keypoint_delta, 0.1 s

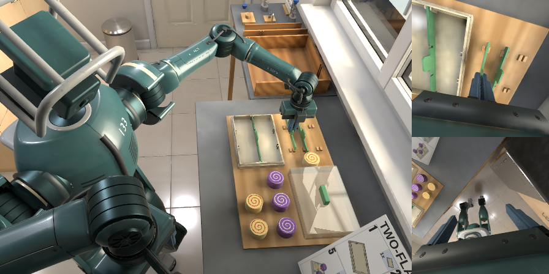R -94 525 159, 0 100 0, -52 0 -86, 110. L 311 875 764, -1 100 -1, 100 1 6, 4. Base. Camera 947, 0 77 64, 100 0 0

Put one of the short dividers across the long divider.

R500500500 L497477501495500499504500501
